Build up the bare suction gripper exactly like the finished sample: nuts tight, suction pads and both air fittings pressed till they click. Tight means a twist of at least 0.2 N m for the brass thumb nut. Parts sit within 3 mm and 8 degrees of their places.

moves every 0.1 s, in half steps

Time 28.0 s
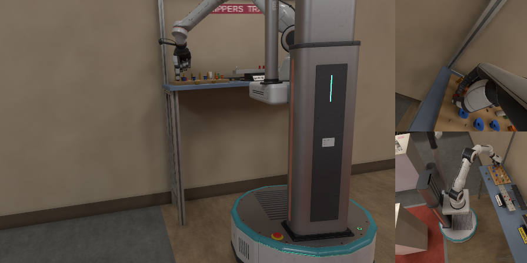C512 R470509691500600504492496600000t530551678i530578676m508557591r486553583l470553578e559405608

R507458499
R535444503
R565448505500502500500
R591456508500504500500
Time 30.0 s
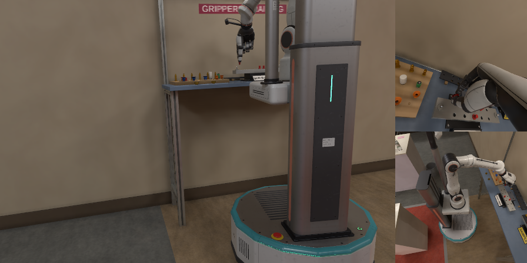C512 R568485704499600504507496600000t531551678i530578676m508557591r486553583l470553578e609383579

R595508510501506498500
R562522506
R530528503
R510520498
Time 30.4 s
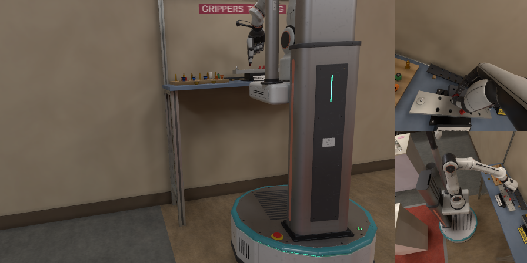C512 R583489706499600504509496599000t531551678i530578676m508557591r486553583l470553578e609383578

hold
hold
R500498500
hold
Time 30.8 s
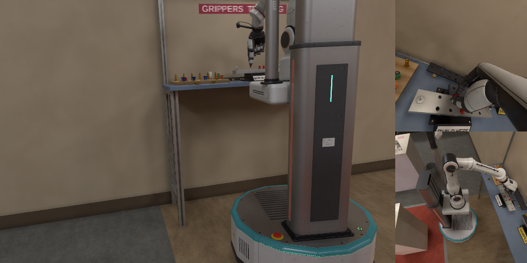C512 R583490705500600505509495599000t531551678i530578676m508557591r486553583l470553578e609383578

hold
hold
R502500501
hold
hold
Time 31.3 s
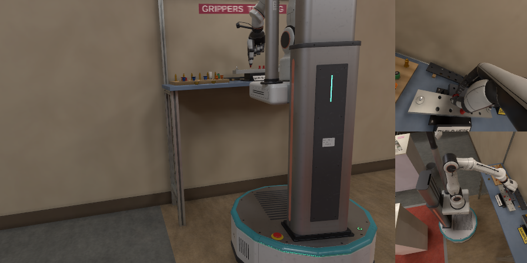C512 R583491706500600505509495599000t531551678i530578676m508557591r486553583l470553578e609383579

R501498498
hold
R501502498498500499500
R502506501493500501500
R503510504489500503500
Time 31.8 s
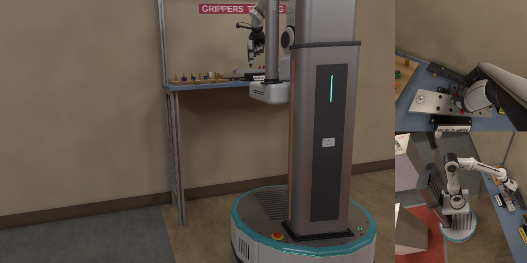C512 R583491706500600501510499600000t531551678i530578676m508557591r486553583l470553578e608383580

R503510504489500503500
R501510503493500501500
R500510500
R501510498
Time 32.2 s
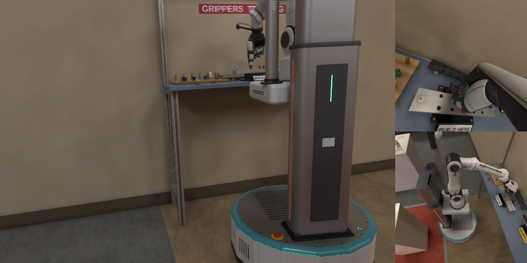C512 R583494706499600497510503599000t531551678i530578676m508557591r486553583l470553578e607384584

R501510498
R503510499
R503510499
R501508498
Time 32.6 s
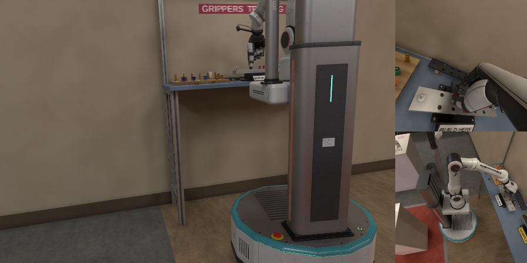C512 R583496706499600497510503599000t531551678i530578676m508557591r486553583l470553578e607384585

R500504500
hold
hold
Rt500496500i500497498
